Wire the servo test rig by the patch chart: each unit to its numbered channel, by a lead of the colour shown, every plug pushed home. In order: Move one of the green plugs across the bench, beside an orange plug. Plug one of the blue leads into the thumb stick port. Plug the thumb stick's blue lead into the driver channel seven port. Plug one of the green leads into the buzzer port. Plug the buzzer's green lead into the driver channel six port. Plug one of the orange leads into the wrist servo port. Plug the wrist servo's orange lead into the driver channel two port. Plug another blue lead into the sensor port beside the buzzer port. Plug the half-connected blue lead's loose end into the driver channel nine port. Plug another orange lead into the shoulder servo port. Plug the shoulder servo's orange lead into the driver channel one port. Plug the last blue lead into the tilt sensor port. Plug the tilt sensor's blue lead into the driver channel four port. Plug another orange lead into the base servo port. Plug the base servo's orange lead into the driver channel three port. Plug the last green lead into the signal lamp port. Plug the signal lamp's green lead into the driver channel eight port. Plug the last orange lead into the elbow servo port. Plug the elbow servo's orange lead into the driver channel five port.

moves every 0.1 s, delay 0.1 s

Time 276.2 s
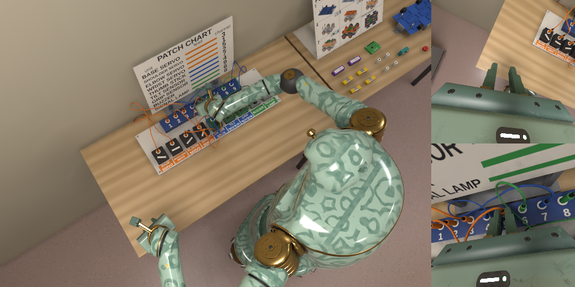C570 R485842431463574556584500554010e570773415 L445794291464586535570500571026e489744204

hold
hold
hold
hold
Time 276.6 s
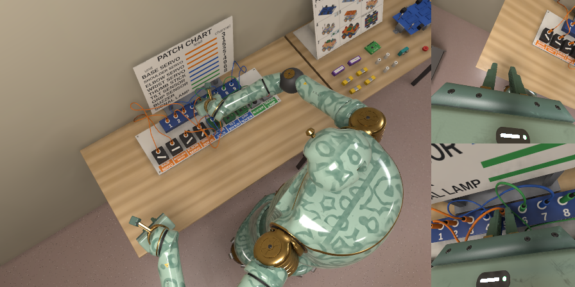C570 R485842431464575556584500554010e570773415 L445794291464587535570500571026e489744204

R501498499500500500516
hold
R501499500
R500500500
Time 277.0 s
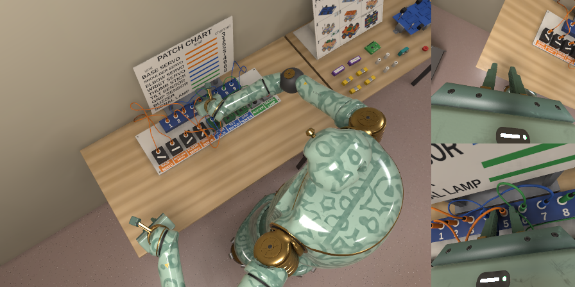C570 R485841430464575556584500554026e570773415 L445794291464586535570500572026e489744204

R501498499
R505488493
R510476485e506487511
R516465476e508481514
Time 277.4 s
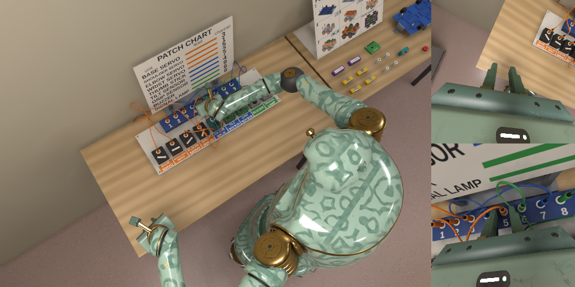C570 R486838428464575555584500554026e572770417 L445794291464587535570500571026e489744204

R522458468e509479513
R526457462e507480510
R528462458e502482506
R529471457e497485502
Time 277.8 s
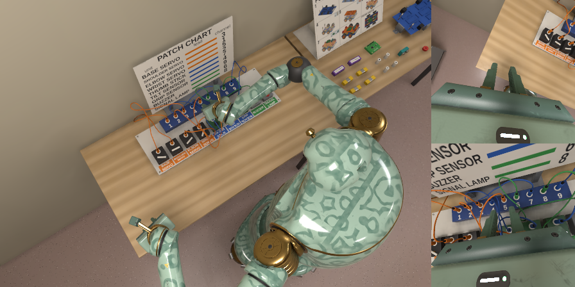C570 R496821414463575555584501555026e575762422 L445794291464586535570500571026e489744204

R528479460e493486498
R523487467e492491496
R517493476
R509498487
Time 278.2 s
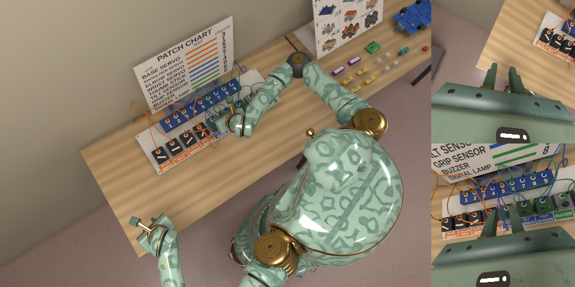C570 R506813398463575555584501555026e572758421 L445794291464586535570500571026e489744204

hold
hold
hold
hold
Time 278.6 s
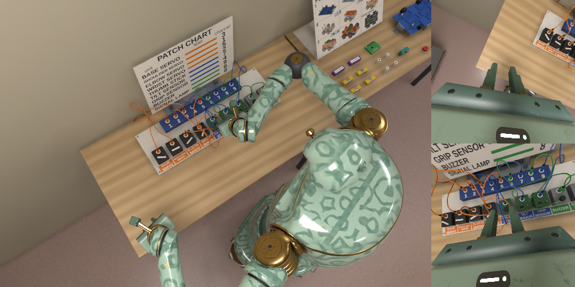C570 R508813396464575556584500554026e572758421 L445794291464587535570500571026e489744204

hold
hold
hold
hold
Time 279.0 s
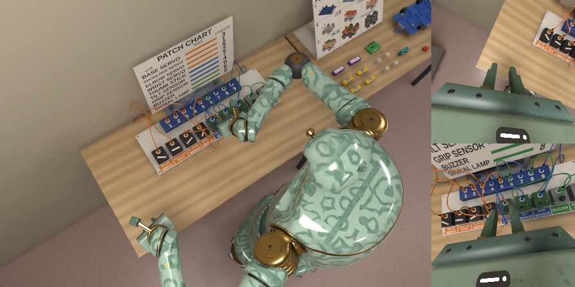C570 R508813396464575556584500554026e572758421 L445794291464587535570500571026e489744204

hold
hold
hold
hold
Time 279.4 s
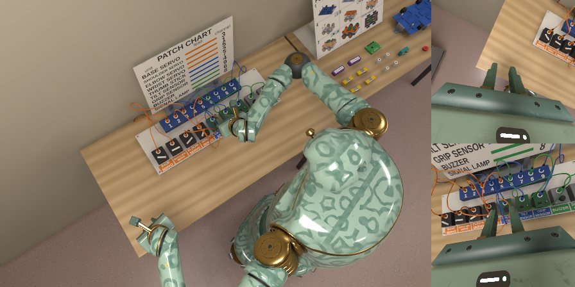C570 R508813396464575556584500554026e572758421 L445794291464587535570500572026e489744204

done
